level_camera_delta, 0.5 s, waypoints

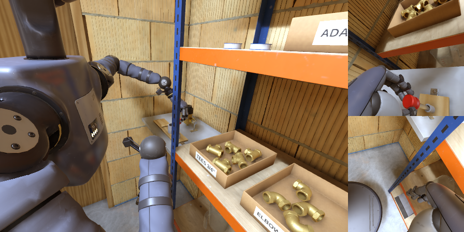R -70 472 404, -28 92 -26, 44 36 82, 96, tips 15 -12 123, 21 106 124, 4 106 125, -13 107 122, -28 104 102. L 44 387 842, 0 100 0, -91 0 41, 17, tips 15 -29 124, 25 -61 126, 5 -61 125, -10 -40 61, -21 -40 55. Base. Camera 1374, 1 40 92, 100 -3 0

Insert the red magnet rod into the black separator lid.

R500500500 L521421556500500500485t502477492i497513496m500511495r500499496l499499496 B500500500
